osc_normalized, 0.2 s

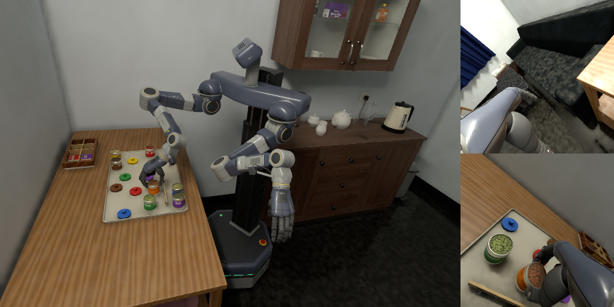R 502 -152 65, 0 1 -100, 79 -62 -1, 43, tips 15 17 124, 23 75 125, 6 76 125, -10 40 60, -21 40 54. L 421 416 145, 0 -1 -100, -77 -64 0, 96, tips 15 12 123, 21 -106 124, 4 -106 125, -13 -107 122, -28 -104 102. Base. Camera 1074 670 817, -70 -50 -50, -62 78 9

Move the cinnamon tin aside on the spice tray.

[0.182, -0.011, 0.095, 0.000, 0.000, 0.000, 0.41, 0.000, 0.000, 0.000, 0.000, 0.000, 0.000, 0.000, 0.000, 0.000, 0.000, 0.000, -0.008, -0.004, -0.002, -0.008, 0.000, 0.000, 0.000, 0.000, 0.000, 0.000, -1.00, 0.000, 0.000, 0.000, 0.000, 0.000, 0.000, 0.000, 0.000, 0.000, 0.000, 0.000, 0.000, 0.000, 0.000, 0.000, 0.000, 0.000, 0.000]
